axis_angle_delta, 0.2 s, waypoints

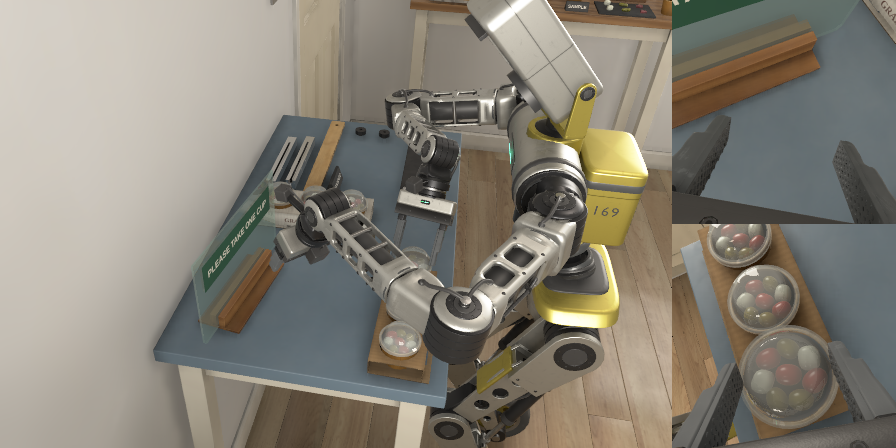R 273 133 109, 12 58 -81, 98 -20 0, 65. L 497 213 134, 37 -38 -85, -71 -70 0, 78. Base. Camera 268 1106 909, 13 -79 -60, -98 -18 2

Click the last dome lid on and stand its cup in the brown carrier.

right position: 0.0 0.1 -3.5; rotation: 0.84 -0.07 -0.54 0.1; gripper: 6.3
left position: 0.0 0.0 0.1; gripper: 7.9
base: 0.0 -0.1 0.0
